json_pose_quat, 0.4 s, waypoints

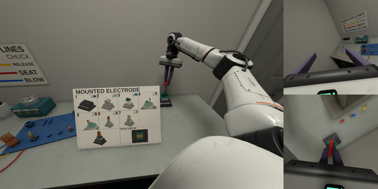R 455 -582 1078, 0 0 -100, 98 22 0, 15. L 399 490 1341, 94 21 -27, 11 -93 -34, 128. Base. Head -42 34. Camera 136 -59 1375, 62 -55 -56, -67 -74 0
{"right": {"position": [0.455, -0.582, 1.078], "rotation": [0.002, -0.624, -0.782, 0.000], "gripper": 0.015}, "left": {"position": [0.399, 0.490, 1.341], "rotation": [0.173, -0.793, 0.057, -0.581], "gripper": 0.128}, "base": [0.000, 0.000, 0.000], "head": [-0.732, 0.592]}

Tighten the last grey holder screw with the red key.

{"right": {"position": [0.456, -0.582, 1.079], "rotation": [-0.003, -0.898, -0.441, -0.001], "gripper": 0.000}, "head": [-0.730, 0.593]}
